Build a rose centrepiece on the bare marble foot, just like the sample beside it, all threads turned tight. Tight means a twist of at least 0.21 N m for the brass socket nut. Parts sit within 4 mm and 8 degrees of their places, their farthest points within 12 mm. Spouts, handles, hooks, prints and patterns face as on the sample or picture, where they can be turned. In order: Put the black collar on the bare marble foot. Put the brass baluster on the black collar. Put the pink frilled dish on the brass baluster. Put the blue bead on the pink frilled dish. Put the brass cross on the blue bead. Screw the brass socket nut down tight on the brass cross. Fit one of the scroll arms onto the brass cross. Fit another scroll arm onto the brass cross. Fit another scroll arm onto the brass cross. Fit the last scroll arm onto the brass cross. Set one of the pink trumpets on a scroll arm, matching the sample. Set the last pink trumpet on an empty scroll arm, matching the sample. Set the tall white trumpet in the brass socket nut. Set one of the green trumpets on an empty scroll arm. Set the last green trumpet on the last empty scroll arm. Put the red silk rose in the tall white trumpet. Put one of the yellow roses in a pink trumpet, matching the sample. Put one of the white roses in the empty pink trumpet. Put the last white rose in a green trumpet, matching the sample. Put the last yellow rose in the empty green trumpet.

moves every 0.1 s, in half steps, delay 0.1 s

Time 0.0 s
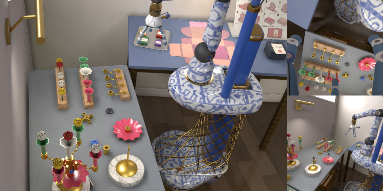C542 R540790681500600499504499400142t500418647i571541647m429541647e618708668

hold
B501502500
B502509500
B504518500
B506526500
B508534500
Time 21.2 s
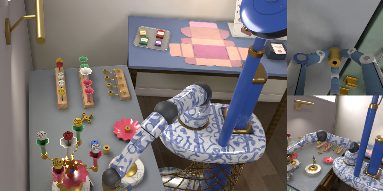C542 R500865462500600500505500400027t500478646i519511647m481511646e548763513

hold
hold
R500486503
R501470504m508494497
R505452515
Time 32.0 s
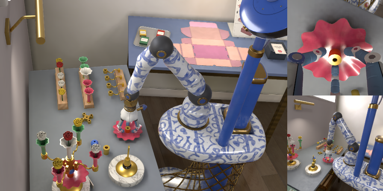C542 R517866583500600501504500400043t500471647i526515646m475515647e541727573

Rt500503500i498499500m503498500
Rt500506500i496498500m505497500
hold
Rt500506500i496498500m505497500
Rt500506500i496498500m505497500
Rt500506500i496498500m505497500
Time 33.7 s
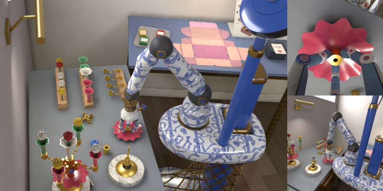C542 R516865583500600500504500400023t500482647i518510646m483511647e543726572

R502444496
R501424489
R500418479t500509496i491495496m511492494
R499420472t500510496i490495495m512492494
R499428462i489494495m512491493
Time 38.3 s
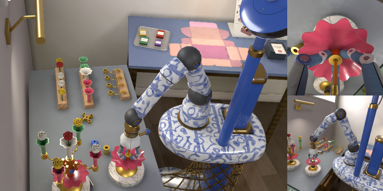C542 R516841520499600501504501400022t500482647i517510646m483510647e566719546

Rt500505498i495497498m506496497
Rt500501500i499500500m501500500
Rt500499500i501500500m499500500
Rt500498500i501501500m499501500
Rt500498500i502501500m498501500
Rt500497500i502501500m498501500
Rt500494499i505503500m495502499
Ri504502500m496502499
Ri502501500m497501499
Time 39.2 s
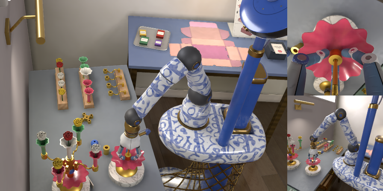C542 R516841520498600501504501400036t500475647i523513646m478513647e567719546

Rt500499500m499500500
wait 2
R500486500
R500472500t500497500i502501500m498502500
R501458502t500491500i507504500m493504500
R498448504500498500500t500490500i508505500m492505500
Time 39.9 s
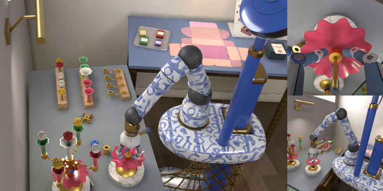C542 R516835520498600501504501400041t500471647i524514646m476514647e569717549

R495450512502496499500i507504500m493504500
R491460523502494499500
R486476536500494500500
R482492547500492500500e500496513
R476508558502490499500
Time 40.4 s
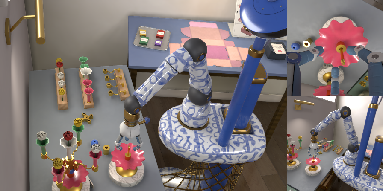C542 R514827526498600501509501400056t500464647i531518646m469518647e572713555

R471522564502488499500
R463532568499488498500
R455536567499486498500
R447538561500486500500
R440538553501488502500
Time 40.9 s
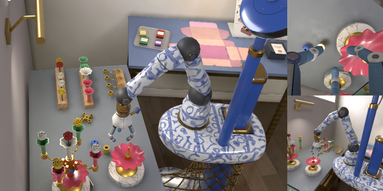C542 R502835545500600500522500402056t500464647i531518646m469518647e561717557

R433538544500488500500
R426540537500486500500
R422544532500486500500
R427546525500486500500
R440548519498488501500e445550500
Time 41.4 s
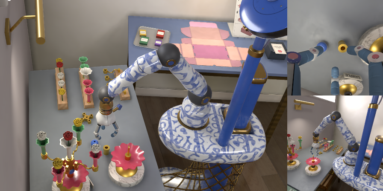C542 R484846555501600500533500406056t500464647i531518646m469518647e542729558

R455550515500492503500e456544498
R475544508
R490532503
R497516500
hold
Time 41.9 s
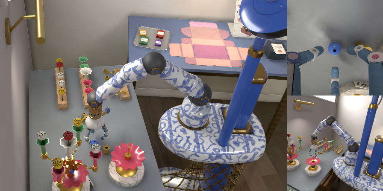C542 R476857557501600500538500407056t500464647i531518646m469518647e534737557

R502500499
hold
hold
hold
R500510500
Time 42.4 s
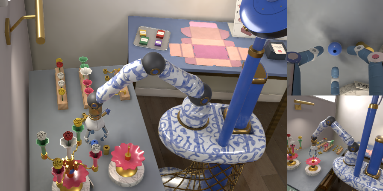C542 R476857557500600500538500407056t500464647i531518646m469518647e534737557

R498522501
R498532501
R501538502
R501534502
R498526501
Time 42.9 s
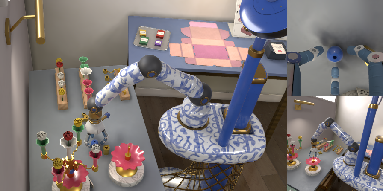C542 R476866557501600500538500407056t500464647i531518646m469518647e530742557

R500514500
hold
hold
R500500500t500503500i498499500m503498500
Rt500505500i496498500m505497500
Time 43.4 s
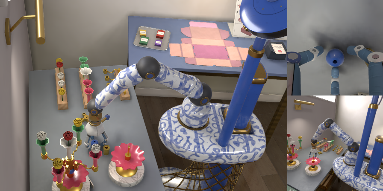C542 R476867557500600500538500407056t500464647i531518646m469518647e529743557

Rt500505500
Rt500505500i496498500m505497500
Rt500505500i496497500m505497500
Rt500505500i496497500m505497500
Rt500505500i496497500m505497500
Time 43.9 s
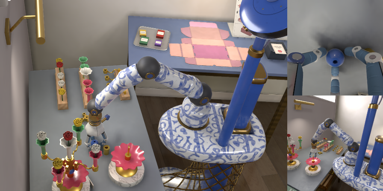C542 R476867557500600500538500407040t500472647i525514646m476514647e529743557

Rt500505500i496498500m505497500
Rt500501500i496498500m501500500
Rt500501500i499500500m502498499
Rt500505498i495497498m506496497
Rt500509497i492495496m511493495
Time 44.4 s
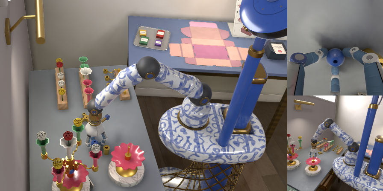C542 R476867557500600500538500407035t500474647i523513647m478513647e529743557

Rt500507497i493496497m509494496
hold
hold
R500486500
R503470497
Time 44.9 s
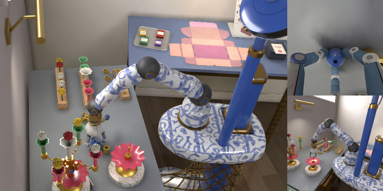C542 R476865557500600500538500407034t500475646i522513646m479513647e530742557

R511452491
R520440483
R532432470t500508498i492495497m510493496e550452484
R543428458t500509497i490495496m511493495e558450479
R551428452i490494496m511492495
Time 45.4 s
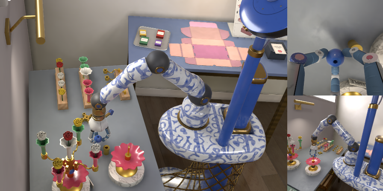C542 R483850551500600500538500407034t500475647i522512646m479513647e541731555

R553430452
R554432449
R552434447
R554434449
R555432448
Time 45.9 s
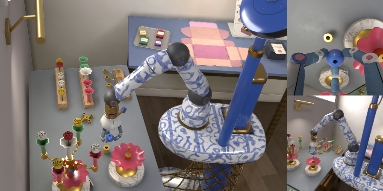C542 R497831537500600500538500407033t500475647i522512646m479512647e560719554

R555432448
R554434449
R552442450
R548452454
R538474462
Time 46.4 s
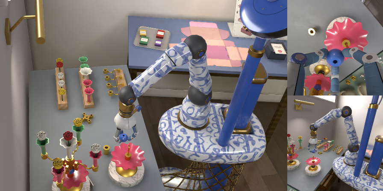C542 R512815524500600500538500407033t500475647i522512646m479512647e574712558

R528494471
R515512484
R506520495
R502514499
Rt500508497i492495497m509493496
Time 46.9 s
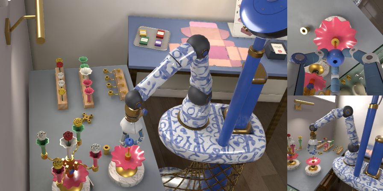C542 R516817519501600500538500407033t500475647i522512646m479512647e575712557

Rt500507498i494496498m507494497
R498500501
R498502501
R500508500502498499500t500507497
R501514502500498497500
R500516500
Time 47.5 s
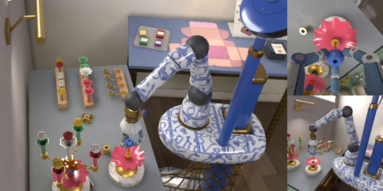C542 R516819520502600500539500408034t500475647i522512646m479512647e573713556

R498514501
hold
hold
hold
R500510500
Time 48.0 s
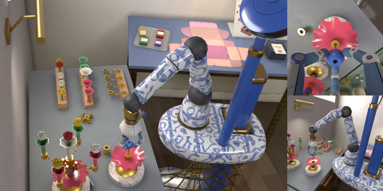C542 R516821520502600500539500408034t500475647i522512646m479512647e573713556

R500522500
R500536500
R501544502e488512476
R500544500
R500538500t500508497i492495496m508493496
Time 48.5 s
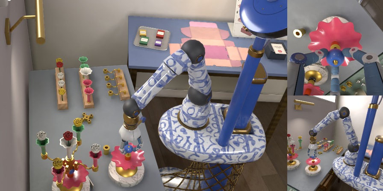C542 R516831520502600500539500408034t500475647i522512646m479512647e569716551

R500528500t500509497i491495496m510493496
R500518500t500507497i493496497m507494497
R500508500
hold
Rm508494497
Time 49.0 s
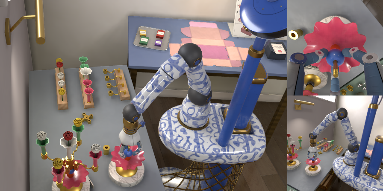C542 R516835520502600500539500408035t500474646i522512646m478512647e567717549

hold
Rt500505498i495497498m505495498
Rt500502499i498499499m502498499
Rt500499500i501500500m499500500
Rt500499500i501501500m499501500
Rt500498500i502501500m498501500
Rt500498500i502501500m498501500
Rt500495500i504503500m495503500
hold
R501500502
hold
